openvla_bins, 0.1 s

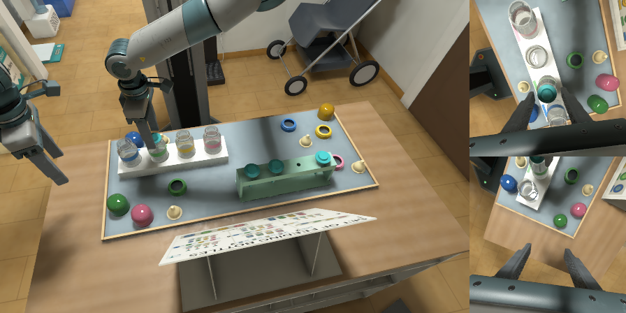R -422 23 653, -1 59 80, 47 71 -52, 76. L -245 -61 815, 0 60 80, 3 80 -60, 60. Base. Camera 764, 1 -59 -80

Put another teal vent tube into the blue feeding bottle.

128 128 128 128 128 128 152 130 123 120 128 128 128 120 128 128 128
